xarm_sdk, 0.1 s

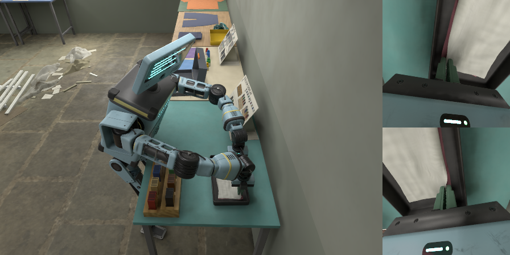R 614 -166 832, -2 -2 -100, 96 27 -2, 3. L 561 33 831, 1 0 -100, -96 -29 -1, 5. Base. Camera 623 -1027 1975, -23 73 -64, 96 28 -2
right.set_servo_cartesian([614.5, -165.7, 832.2, -178.9, 0.8, 105.8])
right.set_gripper_position(27)
left.set_servo_cartesian([561.3, 33.3, 830.7, -179.5, -0.2, -73.3])
left.set_gripper_position(38)
base.move(0.0, 0.0, 0.0)

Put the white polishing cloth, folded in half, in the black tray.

right.set_servo_cartesian([614.4, -165.6, 833.2, -178.9, 0.8, 105.8])
right.set_gripper_position(150)
left.set_servo_cartesian([561.3, 33.4, 830.9, -179.5, -0.2, -73.3])
left.set_gripper_position(148)
base.move(-0.2, 0.1, 0.0)
